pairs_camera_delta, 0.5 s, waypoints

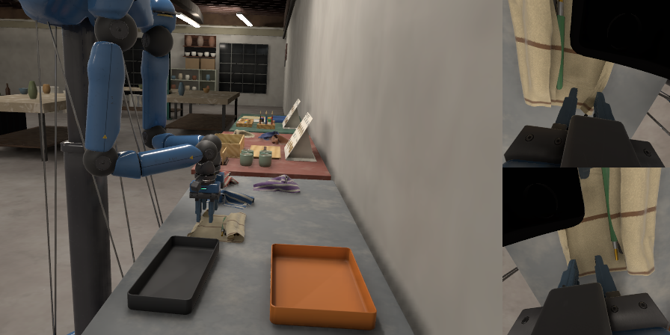R -154 167 1432, -4 97 22, 100 5 -5, 30. L -148 139 1558, -3 97 23, -100 -4 5, 31. Base. Camera 1342, 4 -97 -22

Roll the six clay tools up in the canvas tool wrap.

R: position x=-17 y=+3 z=+0 rotation rx=+0.1 ry=+0.0 rz=+0.2 | L: position x=-16 y=+3 z=+3 rotation rx=-0.1 ry=+0.0 rz=+0.2 | base forward=+0 left=+0 turn_left=+0.0
